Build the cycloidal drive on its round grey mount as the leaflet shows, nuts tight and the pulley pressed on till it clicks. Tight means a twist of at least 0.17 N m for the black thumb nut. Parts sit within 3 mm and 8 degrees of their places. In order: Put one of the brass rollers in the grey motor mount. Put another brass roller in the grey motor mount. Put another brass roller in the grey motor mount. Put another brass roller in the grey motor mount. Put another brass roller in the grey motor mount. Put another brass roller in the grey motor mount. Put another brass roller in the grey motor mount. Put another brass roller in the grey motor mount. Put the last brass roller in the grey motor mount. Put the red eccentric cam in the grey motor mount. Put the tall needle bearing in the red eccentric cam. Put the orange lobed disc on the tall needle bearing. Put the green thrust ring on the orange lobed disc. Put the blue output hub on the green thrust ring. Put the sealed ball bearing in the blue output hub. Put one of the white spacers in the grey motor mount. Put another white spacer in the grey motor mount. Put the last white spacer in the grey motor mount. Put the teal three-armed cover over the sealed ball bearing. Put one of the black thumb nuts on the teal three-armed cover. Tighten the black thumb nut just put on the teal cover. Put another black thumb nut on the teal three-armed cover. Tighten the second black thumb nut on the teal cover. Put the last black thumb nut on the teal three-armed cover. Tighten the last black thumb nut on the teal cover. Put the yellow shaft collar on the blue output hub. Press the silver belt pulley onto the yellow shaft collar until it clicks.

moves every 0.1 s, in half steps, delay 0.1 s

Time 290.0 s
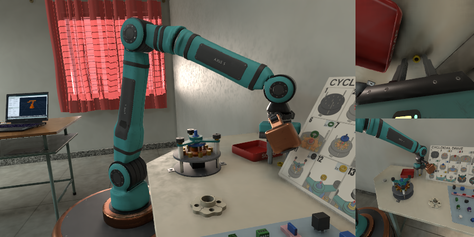C509 R576566418500600500585500448039

R498498502500500500490
hold
hold
hold
R498498502500500500471
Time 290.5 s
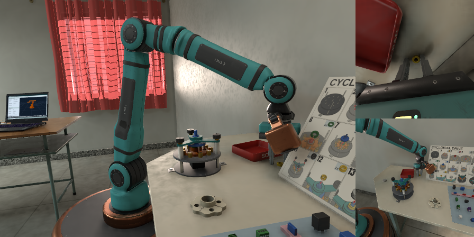C509 R576566418500600500585500448029

hold
hold
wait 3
R498492502
R496484503
R488470502500498500500
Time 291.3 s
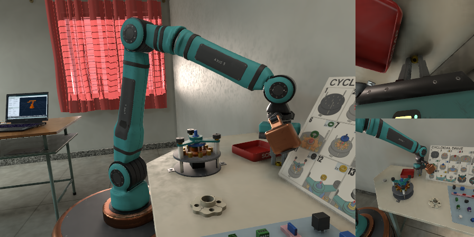C509 R576565419500600500585500448018

R474454504500496500500
R448436505500492500500
R422420509500490500500
R394406509500486500500
R374396513498482500500
